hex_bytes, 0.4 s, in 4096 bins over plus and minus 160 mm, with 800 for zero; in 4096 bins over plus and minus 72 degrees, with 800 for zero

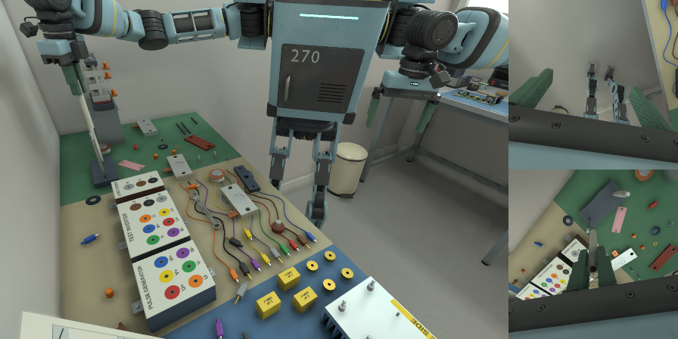R -446 232 679, 0 100 0, -2 0 100, 12. L 360 261 601, 0 100 0, -99 0 15, 110. Base. Camera 529, 2 56 83, 100 -4 0

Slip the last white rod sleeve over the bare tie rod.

80C77D83980480C800FFF800800800800800800000800800800
